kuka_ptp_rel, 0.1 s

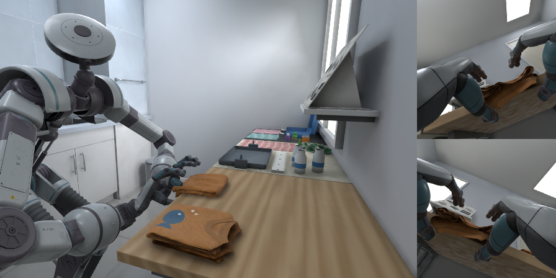R joints 78 47 -101 121 -92 -94 108, 592 -91 9, 100 7 0, 0 2 100, 104, tips 21 -4 153, 30 120 155, 6 120 155. L joints 73 49 -90 117 -100 -72 128, 616 35 7, 90 -43 0, 0 1 -100, 104, tips 21 4 153, 30 -120 155, 6 -120 154. Torso joints 286. Base. Camera 816 -887 358, -15 97 -19, 99 15 1

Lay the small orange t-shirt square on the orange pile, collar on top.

R: PTP_REL {A1 0.00, A2 -0.05, A3 0.02, A4 0.06, A5 0.00, A6 0.02, A7 -0.11}
R: GRIP(103.7)
L: PTP_REL {A1 0.02, A2 0.15, A3 0.04, A4 0.12, A5 0.01, A6 0.02, A7 0.04}
L: GRIP(103.9)
